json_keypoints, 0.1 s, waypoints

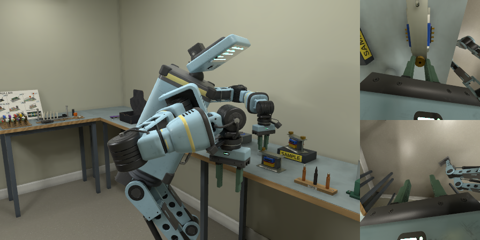R 228 -503 170, 0 0 -100, -88 47 0, 49. L 451 135 97, 0 0 -100, -88 -47 0, 24. Base. Camera 157 -1325 541, -9 97 -20, 100 9 -1
{"right": {"points": [228.2, -503.5, 290.3, 258.5, -519.9, 170.3, 197.4, -487.0, 170.4]}, "left": {"points": [451.3, 134.6, 216.8, 431.6, 124.3, 96.8, 470.5, 145.2, 96.7]}, "base": [0.0, 0.0, 0.000]}

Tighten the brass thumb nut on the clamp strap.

{"right": {"points": [228.2, -503.4, 290.3, 258.5, -519.9, 170.2, 197.3, -487.0, 170.4]}, "left": {"points": [451.4, 134.8, 216.9, 438.5, 111.3, 96.9, 463.7, 158.2, 96.9]}, "base": [0.1, 0.1, 0.000]}
